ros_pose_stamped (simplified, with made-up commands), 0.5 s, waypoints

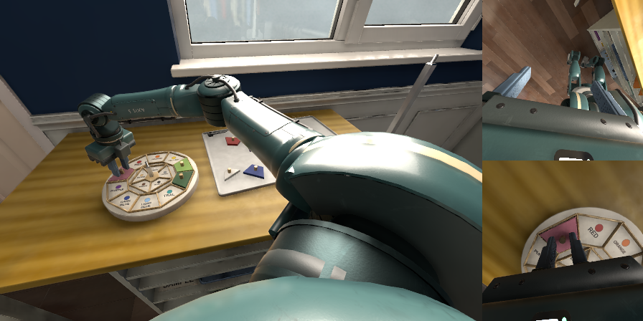R 641 -173 52, 20 7 -98, 30 -95 0, 25. L 276 312 423, 0 0 -100, 0 -100 0, 110. Base. Head -52 40. Camera 82 -67 446, 47 -60 -64, -79 -61 0
right_pose: {position: {x: 0.6414, y: -0.1728, z: 0.0523}, orientation: {x: -0.983, y: -0.152, z: -0.104, w: 0.017}}
right_gripper: {position: 0.0249}
left_pose: {position: {x: 0.2765, y: 0.3115, z: 0.4235}, orientation: {x: 1.000, y: 0.000, z: 0.000, w: 0.000}}
left_gripper: {position: 0.1100}
base: {forward: 0.0000, left: 0.0000, turn_left: 0.000}
head: {pan: -0.909, tilt: 0.699}

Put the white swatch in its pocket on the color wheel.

right_pose: {position: {x: 0.6275, y: -0.1847, z: 0.0903}, orientation: {x: -0.982, y: -0.155, z: -0.103, w: 0.017}}
left_pose: {position: {x: 0.2761, y: 0.3116, z: 0.4233}, orientation: {x: 1.000, y: 0.000, z: 0.000, w: 0.000}}
base: {forward: 0.0001, left: 0.0000, turn_left: 0.000}
